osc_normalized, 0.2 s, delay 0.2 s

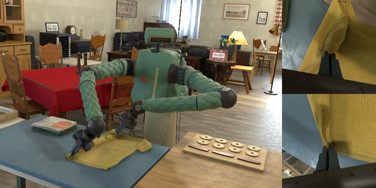R 1007 -32 31, 13 -60 -79, 0 80 -60, 3. L 672 40 54, 23 -56 -80, -27 75 -60, 3. Base. Camera 2171 892 746, -87 -41 -25, -44 90 6

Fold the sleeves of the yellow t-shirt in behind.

[0.002, 0.008, -0.005, -0.004, -0.002, -0.001, 0.96, 0.003, 0.008, -0.035, -0.011, 0.001, 0.028, 1.00, 0.000, 0.000, 0.000]
